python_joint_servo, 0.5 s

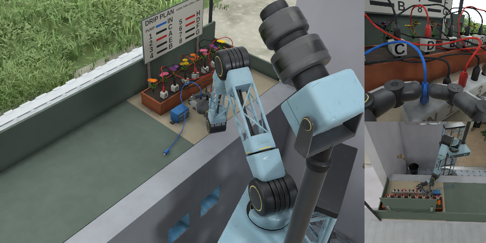R joints 43 50 -3 116 4 -71 91, 634 -613 980, 65 -75 -9, -75 -66 0, 7, tips 0 -16 157, 30 95 176, 0 13 159, -30 95 177. Torso joints 517. Camera -88 957 2276, 36 -67 -65, -88 -47 0
arm.servo_j([0.759, 0.881, -0.049, 2.020, 0.065, -1.238, 1.594])
arm.gripper.move(0.007)
arm.move_thumb(0.000, -0.016, 0.157)
arm.move_index(0.030, 0.095, 0.176)
arm.move_middle(0.000, 0.013, 0.159)
arm.move_ring(-0.030, 0.095, 0.177)
torso.move(0.517)

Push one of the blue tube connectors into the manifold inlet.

arm.servo_j([0.760, 0.912, -0.047, 2.007, 0.065, -1.252, 1.595])
arm.gripper.move(0.000)
arm.move_thumb(0.000, -0.001, 0.148)
arm.move_middle(0.000, -0.012, 0.142)
